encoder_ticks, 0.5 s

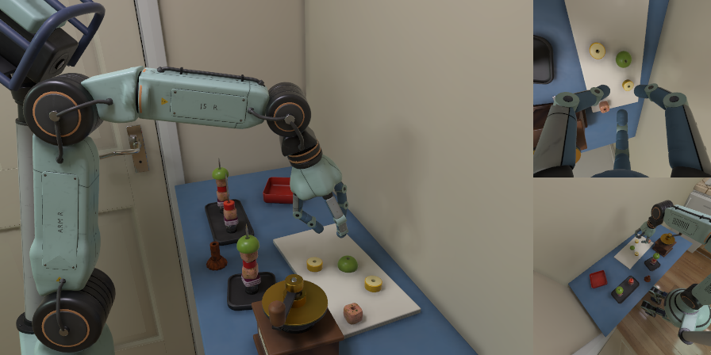R joints 26 -8 97 9 60 13, 437 -172 150, 32 -10 -94, 71 -64 30, 41, tips 0 -29 147, 25 14 147, -25 14 147. Torso joints 84. Base. Camera -15 -738 605, 43 79 -44, 86 -51 -5
2344,1961,3151,2151,2730,2198,41,0,-29,147,25,14,147,-25,14,147,84,0,0,2048

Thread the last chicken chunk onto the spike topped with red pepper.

2427,2034,3142,2037,2721,2393,41,0,-29,147,25,14,147,-25,14,147,84,0,0,2048
